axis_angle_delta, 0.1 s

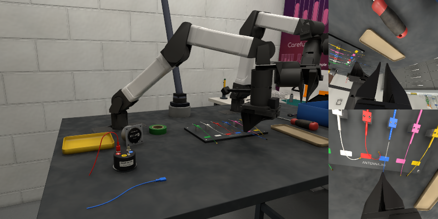R 363 30 32, -2 9 -100, -26 96 9, 0. L 398 269 115, 21 -47 -86, 92 38 1, 13. Camera 859 -524 252, -87 45 -22, 46 89 0

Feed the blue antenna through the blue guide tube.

right position: -0.6 0.0 0.0; rotation: 0.17 -0.92 -0.36 0.1
left rotation: 0.45 0.11 0.89 0.2
